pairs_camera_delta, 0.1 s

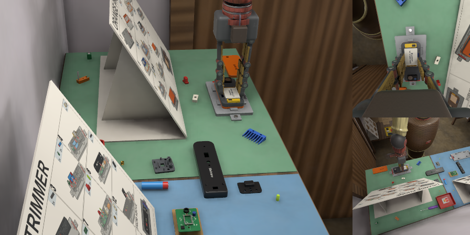R 129 -77 1200, -2 85 53, -99 4 -10, 33. Base. Camera 1418, 2 -85 -53

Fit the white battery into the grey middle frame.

position x=-1 y=+0 z=+0 rotation rx=+0.0 ry=+0.0 rz=+0.1 grip=+15 | base forward=+0 left=+0 turn_left=+0.0
